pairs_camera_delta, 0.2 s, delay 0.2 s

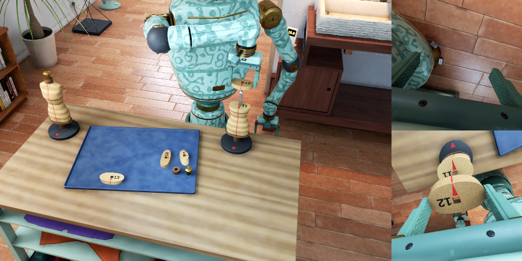R 172 -176 1331, 0 76 65, -96 -19 22, 82. L 411 17 2137, 0 76 65, 98 14 -16, 110. Base. Camera 1862, 0 -76 -65

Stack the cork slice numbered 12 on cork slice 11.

R: position x=-3 y=+8 z=-9 rotation rx=-0.2 ry=+0.0 rz=+0.1 grip=-6 | L: position x=+0 y=+0 z=+0 | base forward=+0 left=+0 turn_left=+0.0
